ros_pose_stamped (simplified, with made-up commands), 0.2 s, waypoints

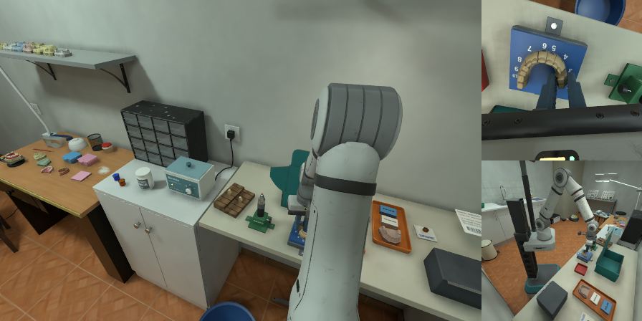R 443 -239 62, 1 1 -100, 39 92 1, 14. Base. Camera 8 122 692, 78 -26 -56, -31 -95 0
pose: {position: {x: 0.4430, y: -0.2392, z: 0.0619}, orientation: {x: 0.199, y: 0.980, z: 0.005, w: 0.003}}
gripper: {position: 0.0144}
base: {forward: 0.0000, left: 0.0000, turn_left: 0.000}

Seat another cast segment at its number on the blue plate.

pose: {position: {x: 0.4422, y: -0.2389, z: 0.0577}, orientation: {x: 0.199, y: 0.980, z: 0.005, w: 0.003}}
gripper: {position: 0.0098}
